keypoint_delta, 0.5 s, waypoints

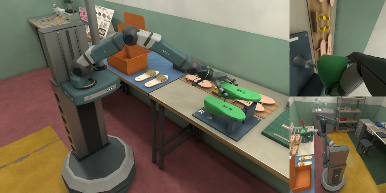R 432 619 961, 56 56 -61, 77 -8 63, 55, tips 16 9 125, 24 77 125, 7 82 125. Base. Camera 748, -2 55 83, 100 4 0

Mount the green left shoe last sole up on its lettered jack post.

R505511499507504510485508491t501543489i498479495m499480495 B500500500
